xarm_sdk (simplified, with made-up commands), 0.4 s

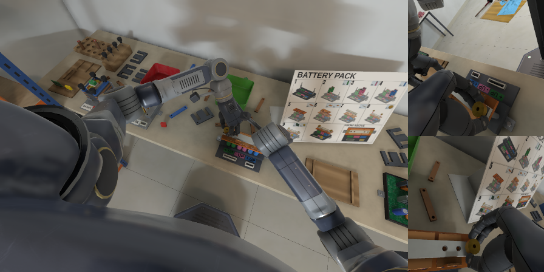R 451 -94 949, 0 0 -100, 88 -48 0, 21, tips 12 27 124, 23 64 125, 6 63 125, -10 40 57, -22 40 52. L 454 70 948, 0 -1 -100, 55 84 -1, 21, tips 17 -27 124, 24 -63 126, 6 -63 126, -10 -41 57, -22 -40 52. Base. Head 22 62. Camera 94 24 1558, 43 17 -88, 37 -93 0
right.set_servo_cartesian([451.2, -93.6, 949.4, -179.8, -0.1, 61.5])
right.set_gripper_position(189)
right.move_thumb(12.4, 27.0, 124.1)
right.move_index(23.4, 63.6, 125.1)
right.move_middle(5.9, 63.2, 125.1)
right.move_ring(-9.9, 40.4, 57.5)
right.move_little(-21.8, 40.3, 52.2)
left.set_servo_cartesian([453.5, 69.8, 948.5, -179.6, 0.4, 146.7])
left.set_gripper_position(185)
left.move_thumb(17.2, -27.5, 124.2)
left.move_index(24.0, -63.4, 126.2)
left.move_middle(5.6, -63.4, 125.7)
left.move_ring(-9.5, -40.7, 57.3)
left.move_little(-21.7, -40.1, 52.2)
base.move(0.0, 0.0, 0.0)
head.move(21.8, 62.0)

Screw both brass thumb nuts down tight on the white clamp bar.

right.set_servo_cartesian([450.0, -93.5, 949.4, -179.9, 0.2, 61.3])
right.set_gripper_position(264)
right.move_thumb(14.0, 24.2, 124.0)
right.move_index(23.4, 68.2, 125.1)
right.move_middle(5.9, 68.8, 125.0)
right.move_ring(-9.8, 39.6, 61.7)
right.move_little(-20.8, 39.7, 55.3)
left.set_servo_cartesian([453.4, 69.7, 947.8, -179.9, 0.0, 146.3])
left.set_gripper_position(275)
left.move_thumb(15.4, -24.2, 124.1)
left.move_index(23.0, -70.2, 124.9)
left.move_middle(5.6, -69.8, 125.7)
left.move_ring(-9.5, -39.1, 62.4)
left.move_little(-21.2, -39.5, 56.0)
base.move(0.1, -0.1, 0.0)
